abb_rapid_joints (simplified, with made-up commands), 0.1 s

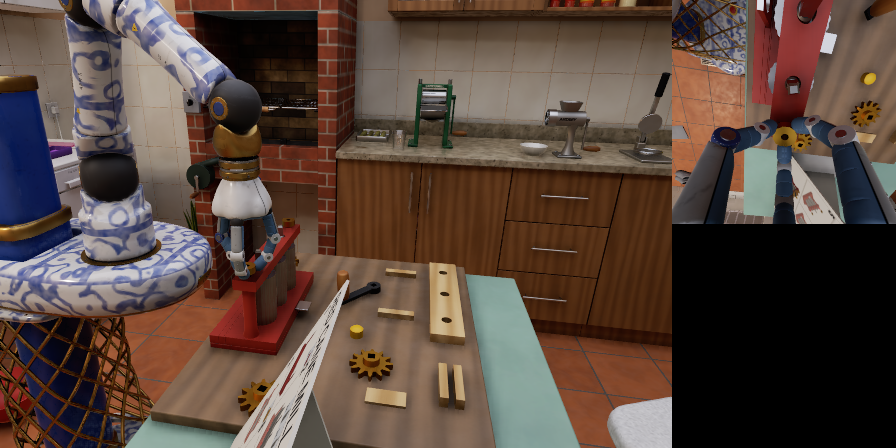R joints 52 14 31 113 -9 55 3, 418 -166 177, 0 0 -100, 94 -35 0, 21, tips 0 -17 147, 18 8 146, -16 10 146. Torso joints 525. Base. Camera 688 -783 496, -18 92 -35, 98 20 1
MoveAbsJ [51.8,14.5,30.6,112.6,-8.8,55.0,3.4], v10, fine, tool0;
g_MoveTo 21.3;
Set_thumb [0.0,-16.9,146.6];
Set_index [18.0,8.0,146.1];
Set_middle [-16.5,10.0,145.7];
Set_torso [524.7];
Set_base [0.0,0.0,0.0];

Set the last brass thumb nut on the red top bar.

MoveAbsJ [47.9,14.0,25.6,112.3,-6.7,54.7,27.7], v200, fine, tool0;
g_MoveTo 6.2;
Set_thumb [-1.0,-2.0,139.5];
Set_index [-2.0,2.0,136.1];
Set_middle [-0.6,-1.2,135.9];
Set_base [0.2,-0.2,0.0];
